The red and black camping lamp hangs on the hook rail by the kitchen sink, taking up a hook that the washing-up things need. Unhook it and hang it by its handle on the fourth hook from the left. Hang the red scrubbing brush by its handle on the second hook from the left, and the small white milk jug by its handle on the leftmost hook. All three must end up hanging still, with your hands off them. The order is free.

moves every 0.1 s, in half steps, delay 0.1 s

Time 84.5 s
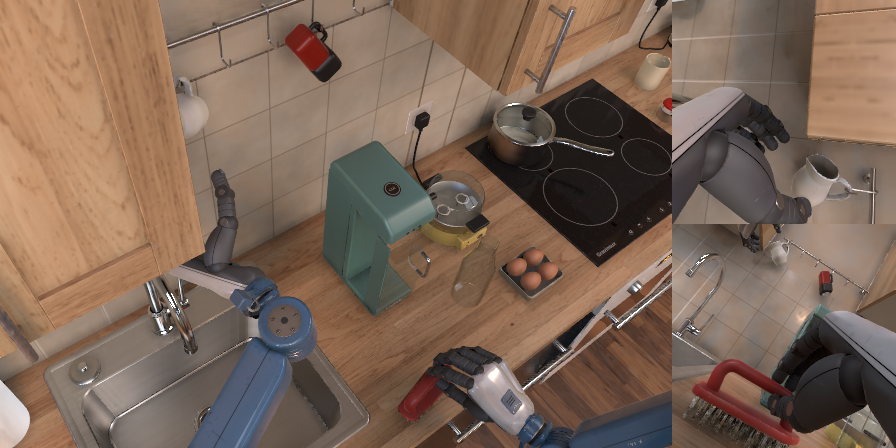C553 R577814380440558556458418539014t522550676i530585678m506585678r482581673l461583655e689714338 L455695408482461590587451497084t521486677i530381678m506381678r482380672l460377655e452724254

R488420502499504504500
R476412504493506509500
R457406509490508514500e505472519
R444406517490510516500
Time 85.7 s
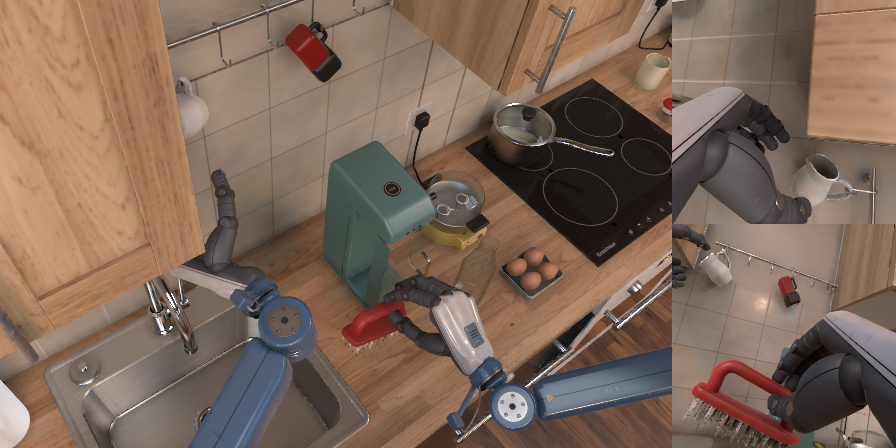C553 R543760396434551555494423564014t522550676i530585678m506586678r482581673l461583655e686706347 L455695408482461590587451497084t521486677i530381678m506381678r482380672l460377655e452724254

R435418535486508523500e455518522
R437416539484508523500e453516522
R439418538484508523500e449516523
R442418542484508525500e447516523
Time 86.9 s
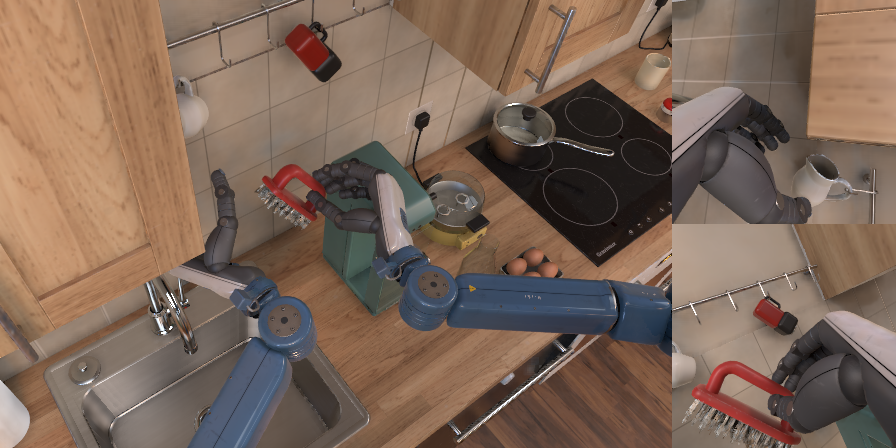C553 R505709427417528549537462585014t521550676i530585678m506586678r482581673l461583655e654712362 L455695408482461590587451497084t521486677i530381678m506381678r482380672l460377655e452724254

R446416543488504526500e422502521
R446418543490504524500e418498520
R444424544491504522500e416498518
R446432541491504520500e415496516
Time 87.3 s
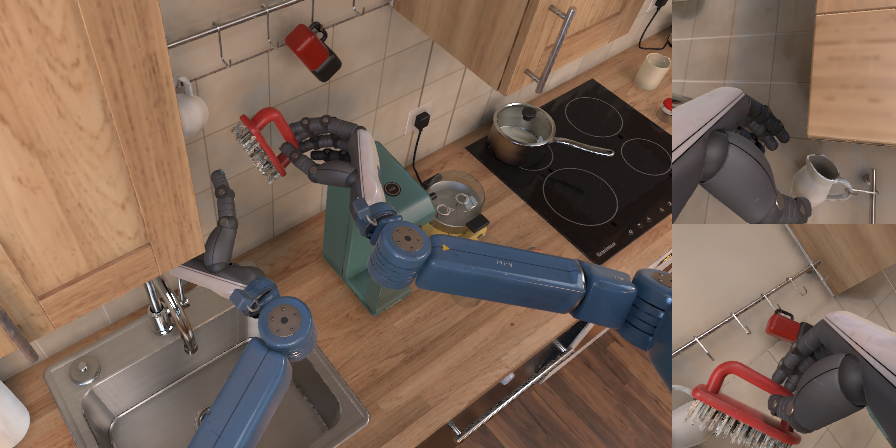C553 R495694436414518548544475586014t521550676i530585678m506586678r482581673l461583655e643712365 L455695408482461590587451497084t521486677i530381678m506381678r482380672l460377655e452724254

R453450536494504515500e427498512
R464468528498502511500t504526490m500489495e442498508
R480484515
R497492505500502502500
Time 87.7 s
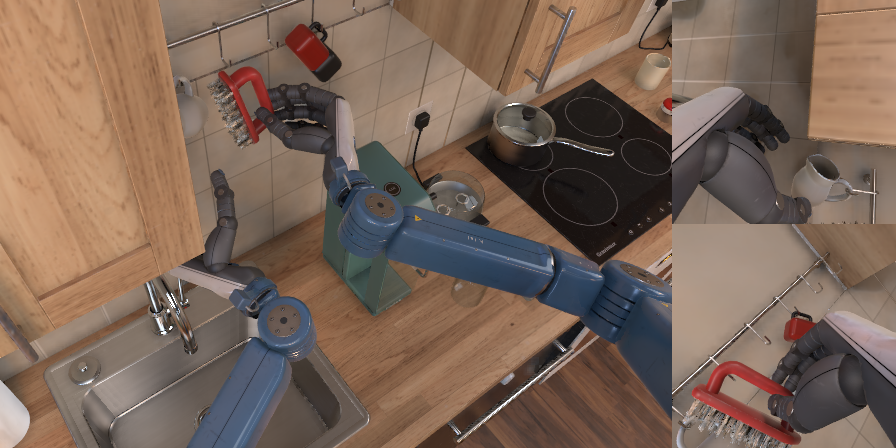C553 R485685444413511549547483587014t521550676i530585678m505586678r482581673l461583655e630711368 L454695408482461590587451497084t521486677i530381678m506381678r482380672l460377655e452724255

hold
hold
R499498494
hold
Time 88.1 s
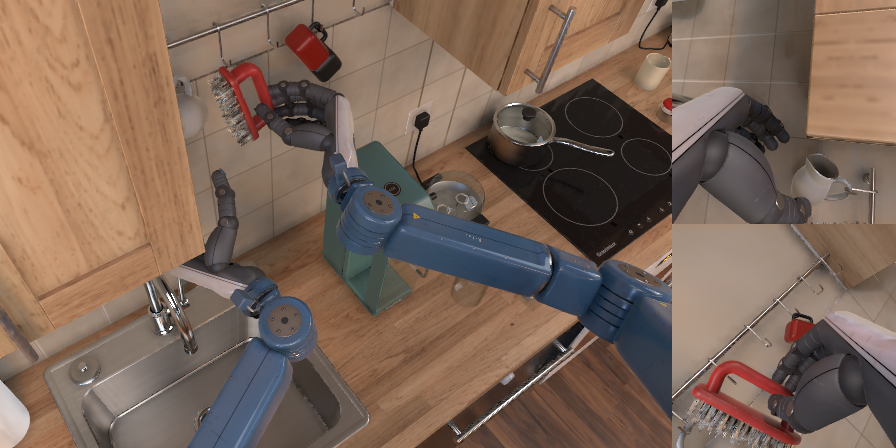C553 R486684445414511549547483586014t521550676i530585678m505586678r482581673l461583655e629711368 L455695408482461590587451497084t521486677i530381678m506381678r482380672l460377655e452724254

R497500494
R497500494
hold
hold
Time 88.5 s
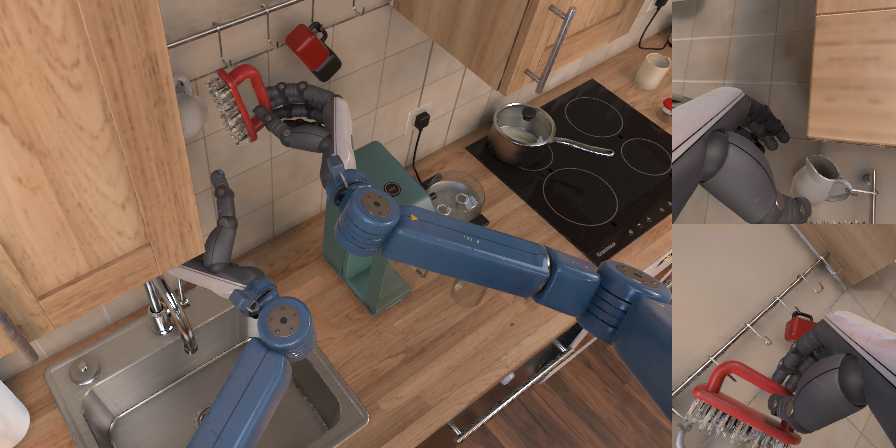C553 R485685445414511550547483586014t521550676i530585678m505586678r482581673l461583655e628711367 L455695408482461590587451497084t521486677i530381678m506381678r482380672l460377655e452724254

hold
R490494514499500504500
R479494530497502509500
R472494537497502507500t504525491i499482493e448508494
R471496535e448514490
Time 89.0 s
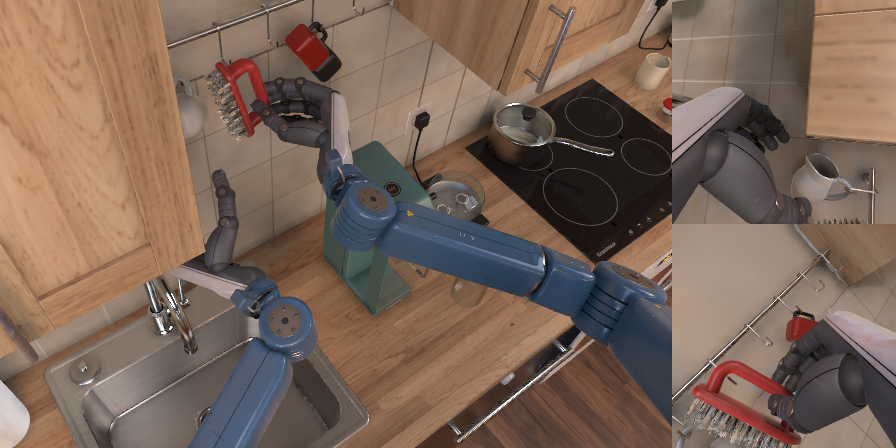C553 R483685448414509550548485586013t521550676i530585678m505586678r482581673l461583655e625712367 L455695408482461590587451497084t521486677i530381678m506381678r482380672l460377655e452724254

R475494533
R478496528
R487494520504500497500
R494494511507500493500
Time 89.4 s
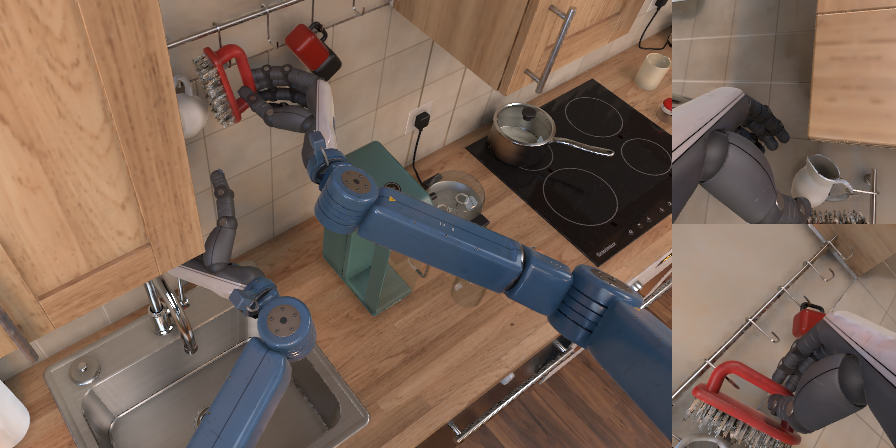C553 R477685457414509550548486586014t521550676i530585678m505586678r482581673l461583655e616712367 L454695408482461590587451497084t521486677i530381678m506381678r482380672l460377655e452724255

R501496506510502488500
R505496503512500484500
R506498501512500484500
R504496499510500486500
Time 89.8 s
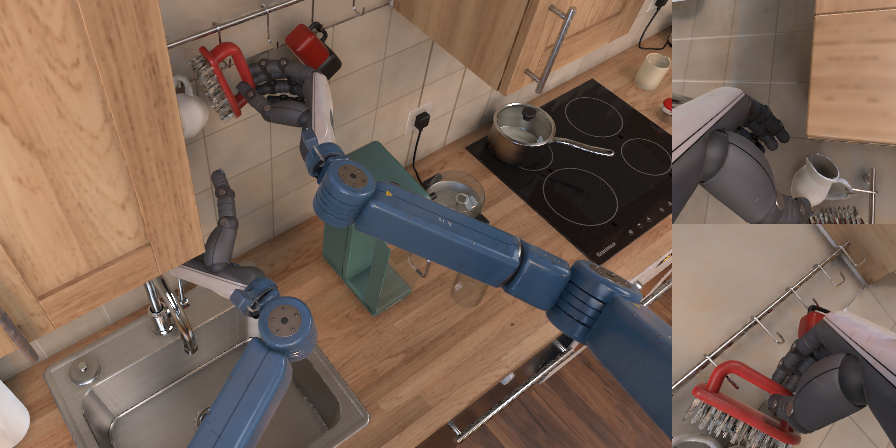C553 R477685459415514551546475585014t521550676i530585678m505586678r482581673l461583655e618710368 L455695408482461590587451497084t521486677i530381678m506381678r482380672l460377655e452724254

R501498496e497488507
R499496496502500498500
R499496496
hold
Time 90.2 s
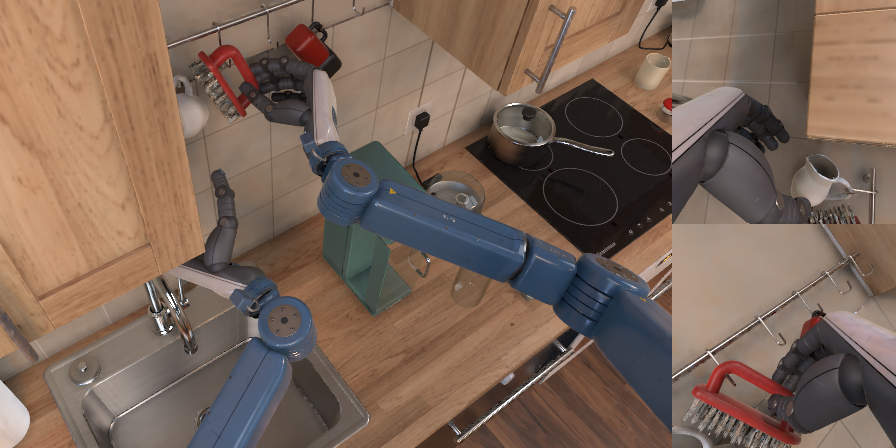C553 R478685459416516551545470584014t521550676i530585678m505586678r482581673l461583655e619709369 L455695408482461590587451497084t521486677i530381678m506381678r482380672l460377655e452724254

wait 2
R501496496
R501494496
R501494496
hold
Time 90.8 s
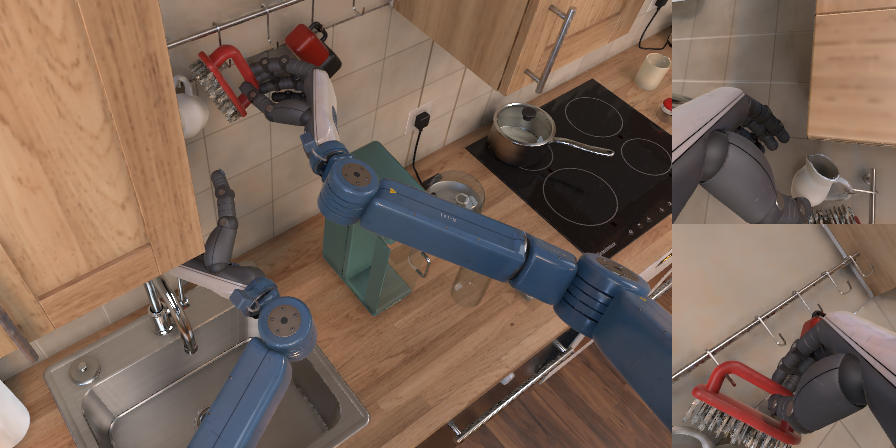C553 R478685460415516551545470584014t521550676i530585678m505586678r482581673l461583655e619709369 L455695408482461590587451497084t521486677i530381678m506381678r482380672l460377655e452724254

hold
hold
Rt502512497i499491497m501494498
Rt499500500i500499500m500499500
Rt500499500i500501500m500501500r500501500l500501500
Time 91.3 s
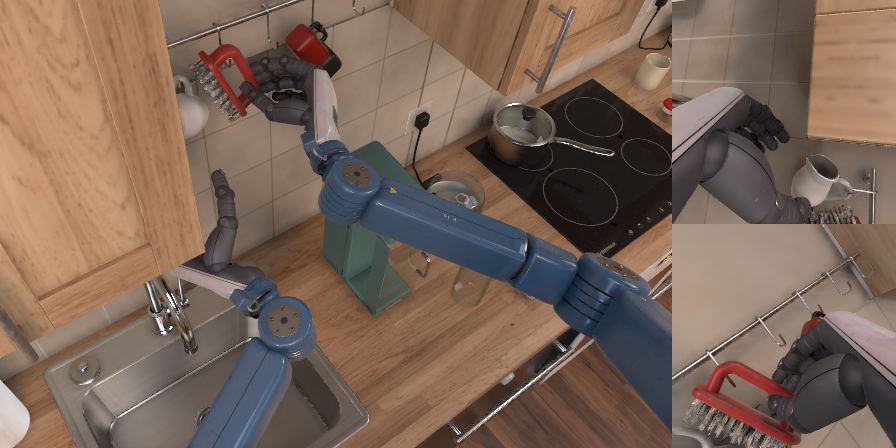C553 R478685460415516551545470584015t521549676i530585678m505586678r482581673l461583655e619709369 L455695408482461590587451497084t521486677i530381678m506381678r482380672l460377655e452724254

hold
Rt501500500i500501500m500501500r500502500l500502500
R499498496i500502500m500501500r500502500l500502500
Rt501497500i500503500m500503500r500504500l500504500
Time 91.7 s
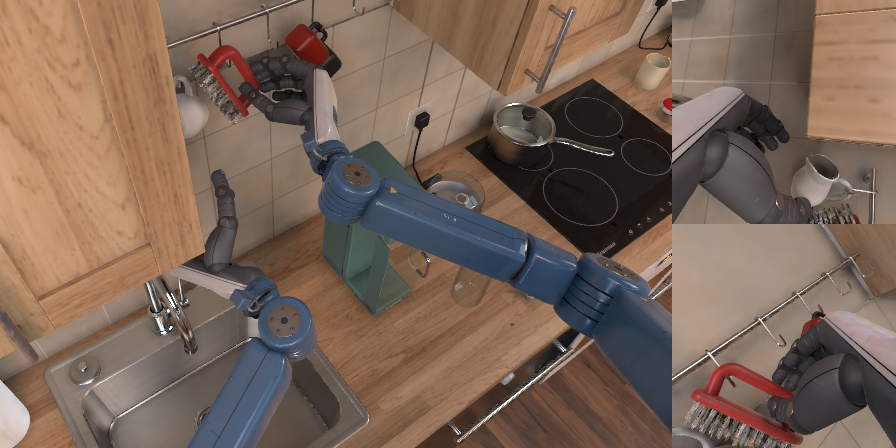C553 R478685460415516551545470584018t521548676i530587678m505588678r482582673l461585655e619709369 L455695408482461590587451497084t521486677i530381678m506381678r482380672l460377655e452724254

R499498496502500500500r500503500l500503500
Ri500501500
Rt500498500r500505500l500504500
Rr500505500l500506500
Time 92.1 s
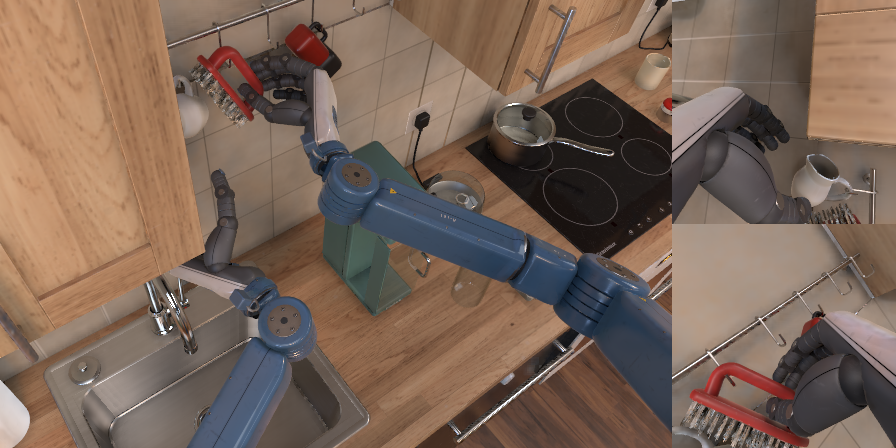C553 R478685460415516551545469584023t522545676i530589678m505590678r482585673l461588655e619709369 L455695408482461590587451497084t521486677i530381678m506381678r482380672l460377655e452724254

Ri500501500
Rt500499500
hold
hold
R517496481500502500500m501499500
